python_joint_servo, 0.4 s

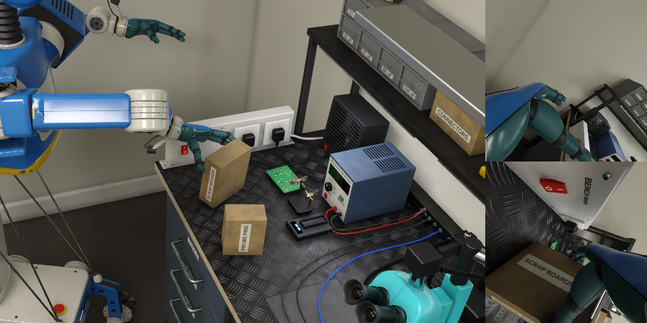R joints 97 16 -109 103 21 -87 55, 572 62 893, 72 -54 -43, 60 80 1, 96, tips 15 -23 117, 20 115 118, 3 116 120. L joints -44 33 47 142 71 -34 88, 375 433 1051, 81 -58 -7, -56 -80 21, 96, tips 15 12 123, 21 -106 124, 4 -106 125. Torso joints 565. Base. Camera 613 -1407 2008, 1 80 -60, 99 5 9
right.servo_j([1.692, 0.282, -1.904, 1.798, 0.364, -1.514, 0.956])
right.gripper.move(0.096)
right.move_thumb(0.015, -0.023, 0.117)
right.move_index(0.020, 0.115, 0.118)
right.move_middle(0.003, 0.116, 0.120)
left.servo_j([-0.764, 0.582, 0.826, 2.472, 1.247, -0.598, 1.532])
left.gripper.move(0.096)
left.move_thumb(0.015, 0.012, 0.123)
left.move_index(0.021, -0.106, 0.124)
left.move_middle(0.004, -0.106, 0.125)
torso.move(0.565)
base.move(0.000, 0.000, 0.000)

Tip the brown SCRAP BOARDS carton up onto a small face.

right.servo_j([1.685, 0.247, -1.925, 1.778, 0.349, -1.552, 0.951])
right.move_thumb(0.014, 0.011, 0.125)
right.move_index(0.021, 0.096, 0.124)
right.move_middle(0.004, 0.096, 0.123)
left.servo_j([-0.760, 0.584, 0.824, 2.470, 1.243, -0.600, 1.535])
